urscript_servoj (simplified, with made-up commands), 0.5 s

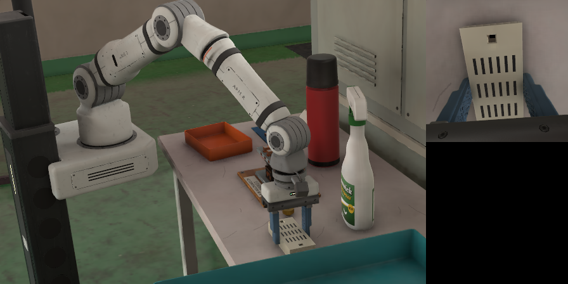R joints 74 56 72 -1 52 -152, 240 -642 820, -1 0 -100, -98 21 1, 56. Torso joints 481. Camera -471 -1783 1553, 40 84 -36, 89 -46 -8
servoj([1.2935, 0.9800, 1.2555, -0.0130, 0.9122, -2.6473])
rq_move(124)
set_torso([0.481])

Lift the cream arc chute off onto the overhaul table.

servoj([1.2918, 0.9803, 1.2563, -0.0113, 0.9125, -2.6470])
rq_move(90)
